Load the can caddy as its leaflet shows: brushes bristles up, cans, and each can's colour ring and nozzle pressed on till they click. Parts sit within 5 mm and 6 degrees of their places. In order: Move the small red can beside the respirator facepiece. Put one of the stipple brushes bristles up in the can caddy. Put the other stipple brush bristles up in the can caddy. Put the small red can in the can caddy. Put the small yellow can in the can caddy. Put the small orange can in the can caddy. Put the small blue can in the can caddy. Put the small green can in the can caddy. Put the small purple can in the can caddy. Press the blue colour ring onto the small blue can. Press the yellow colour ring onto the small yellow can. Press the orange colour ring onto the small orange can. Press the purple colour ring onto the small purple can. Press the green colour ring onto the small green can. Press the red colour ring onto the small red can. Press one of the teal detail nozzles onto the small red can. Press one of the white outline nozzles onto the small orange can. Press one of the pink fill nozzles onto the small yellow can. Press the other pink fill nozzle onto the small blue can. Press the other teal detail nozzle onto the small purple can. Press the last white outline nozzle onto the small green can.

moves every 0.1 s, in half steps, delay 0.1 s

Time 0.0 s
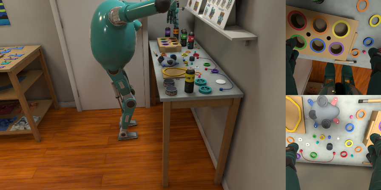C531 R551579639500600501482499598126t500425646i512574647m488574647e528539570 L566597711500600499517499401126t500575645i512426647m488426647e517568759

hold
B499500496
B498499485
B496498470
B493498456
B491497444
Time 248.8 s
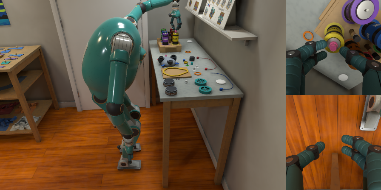C531 R469780503499600500496500600030t500476645i512523647m488523647e458652477 L567604703501600497436503577023t500520645i512481646m488480647e494563714

L457532430503508501500
L456556427501506502500
L458568428500506500500
L461570431500506500500
L461574431500506500500
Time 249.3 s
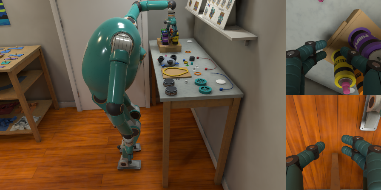C531 R468780502499600500496500600030t500476645i512523647m488523647e458652477 L555617684501600499442501581024t500521645i512480646m488480647e487560715

L461574431500506500500
L462572433499506503500
L463570435499504503500
L469556447500504500500
L478540461
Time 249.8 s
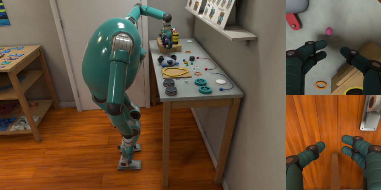C531 R468780503499600500496500600030t500476645i512523647m488523647e458652477 L545636666500600500446500584024t500521645i512480646m488480647e489565716

L489520481
L496506495
hold
L500500500
L500504500
L503520501
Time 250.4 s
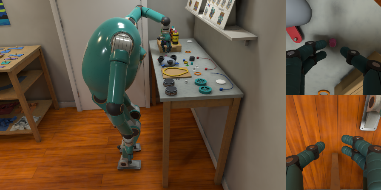C531 R469780502499600500496500600030t500476645i512523647m488523647e458652477 L542640662500600500447500585024t500521645i512480646m488480647e491567716

L504534501
L504532501
L500524500500502500500t500497500i500503500m500505500e508504497
L498518501t500496500i500504500
L500516500t500496500i500504500m500505500
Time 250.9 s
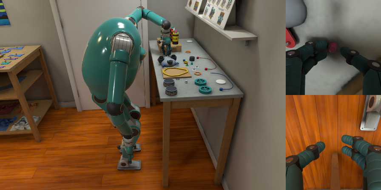C531 R469780502499600500496500600030t500476645i512523647m488523647e458652477 L543647662500600500447500585021t500520645i512481646m488482647e493570716

L501512502t500496500i500504500m500506500
Lt500496500i500504500m500505500
Lt500496500i500504500m500506499
Lt500496500i500504500m500506499
Lt500496500i500504500m500505500
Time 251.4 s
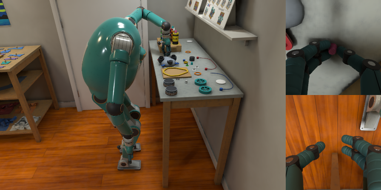C531 R468780503499600500496500600030t500476645i512523647m488523647e458652477 L543649663500600500447500585008t500514645i512487646m488490646e494571716

Lt500501500i500505500m500504500
Li500505500m500505500
Li500506500
Lt500499500i500503500m500501500
Lt500495498i500503498m500502498
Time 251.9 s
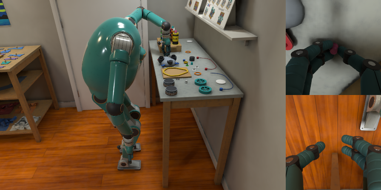C531 R468780502499600500496500600030t500476645i512523647m488523647e458652477 L543649663500600500447500585005t500516646i512492647m488494647e493571716

Lt500494498i500503498m500503498
hold
L500498500t500496499
L499488498
L502474499
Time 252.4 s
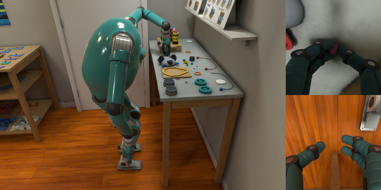C531 R468780502499600500496500600030t500476645i512523647m488523647e458652477 L543649663500600500447500585004t500514645i512492647m488494646e493571716

L504454505
L503438514
L500426532
L498416549
L496416563
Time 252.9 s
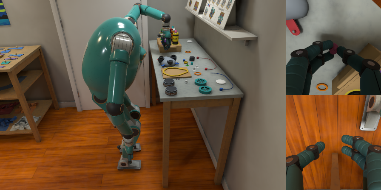C531 R469780502500600500496500600030t500476645i512523647m488523647e458652477 L543633668500600500447500585004t500514646i512492647m488494646e488564716

L496418569t500495499
L497424571t500495498
L498430575
L499436583i500504498
L500446587m500504498
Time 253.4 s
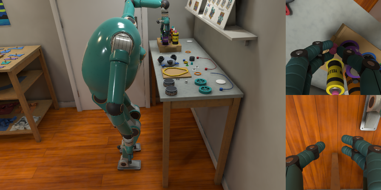C531 R468780502500600500496500600030t500476645i512523647m488523647e458652477 L543611688500600499447501585003t500514645i512491647m488494646e473551714

L503462594
L505478600t500495498
L506492604
L509504599
L509510580
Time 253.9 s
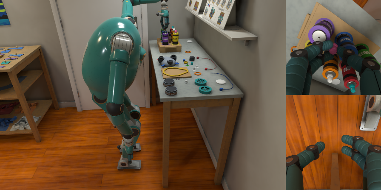C531 R468780503499600500496500600030t500476645i512523647m488523647e458652477 L544604715500600499447501585003t500514645i512492646m488494646e469549713

L506510555
L503506528
L501502508
hold
hold
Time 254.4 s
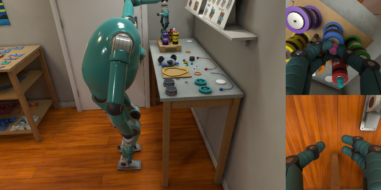C531 R469780503499600500496500600030t500476645i512523647m488523647e458652477 L545606725500600499447501585003t500514645i512492646m488494646e471550713

L502504499497500499500
L504508499493500498500
L502506499493500498500
hold
hold
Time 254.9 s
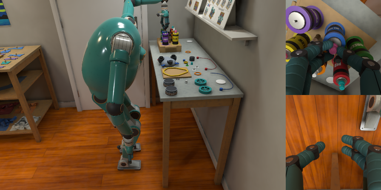C531 R468780502499600500496500600030t500476645i512523647m488523647e458652477 L546607725501600495447504585003t500514645i512492646m488494646e471551713

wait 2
L500502500
L500504500
L500506500
L500506500
L500506500
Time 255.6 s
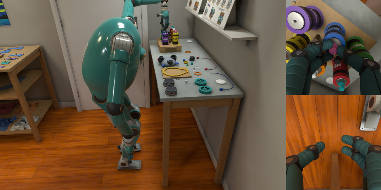C531 R468780502499600500496500600030t500476645i512523647m488523647e458652477 L546608725501600495447504585003t500514645i512492646m488494646e471550713

hold
hold
hold
L500506500t500491496i500507497m500507497
L500510500t500486493i500511495m500511495
L499512498t500485493m500512495
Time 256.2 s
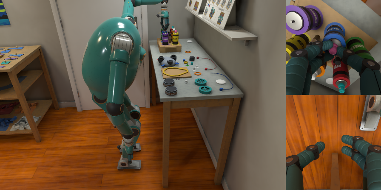C531 R468780502499600500496500600030t500476645i512523647m488523647e458652477 L546609725501600495447505585002t500513645i512492646m488495646e471550713

L500516500i500511495
L500514500
hold
L500508500
L500502500
L500496500
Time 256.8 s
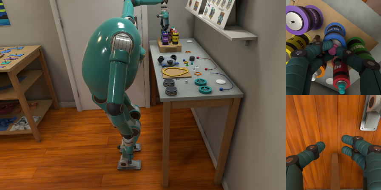C531 R468780502499600500496500600030t500476645i512523647m488523647e458652477 L546609724502600496447505585001t500512644i512492646m488495646e471550713

L500492500
L500492500
hold
hold
hold
L500490500
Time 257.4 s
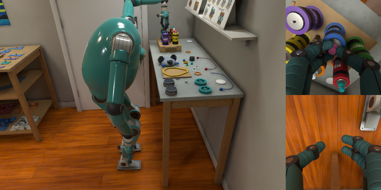C531 R469780502499600500496500600030t500476645i512523647m488523647e458652477 L546608725501600495447504585001t500512644i512492646m488495646e471550713

L500482500
L500486500
hold
hold
Lt500487495i500512495m500512494
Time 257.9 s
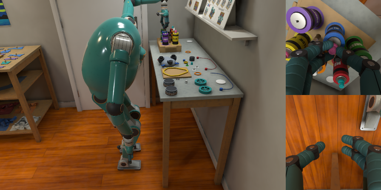C531 R468780502499600500496500600030t500476645i512523647m488523647e458652477 L546605725501600495447504585001t500512644i512492646m488495646e471550713

L500502500497500499500
L498506501493500492500e485500499
L497510503488500483500
L499506503491500486500
hold
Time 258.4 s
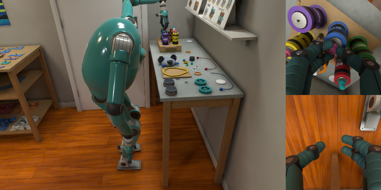C531 R469780502499600500496500600030t500476645i512523647m488523647e458652477 L545607725509599489448514584001t500512645i512492646m488495646e468550713

hold
L500502500
L498502501
L498504501
L500506500
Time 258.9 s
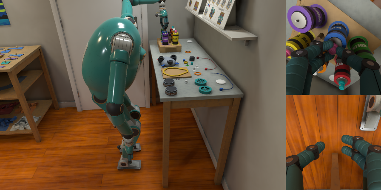C531 R468780502499600500496500600030t500476645i512523647m488523647e458652477 L545607725510599489448514584001t500512645i512492646m488495646e467549713

L500506500
L500506500
L500504500
hold
hold
L500508500
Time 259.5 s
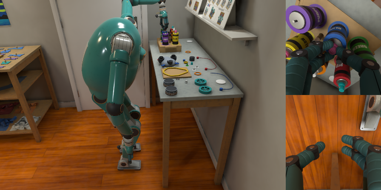C531 R468780503499600500496500600030t500476645i512523647m488523647e458652477 L545608725510599489448514584001t500512645i512492646m488495646e467549713

L500514500
L500516500
L500522500
hold
Lt500486494i500511495m500511495
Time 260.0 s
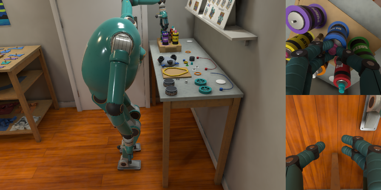C531 R468780502500600500496500600030t500476645i512523647m488523647e458652477 L545609725510599489448515584001t500512644i512492646m488495646e467549713

L500514500
L500506500
L500500500
L502494499
L502494499
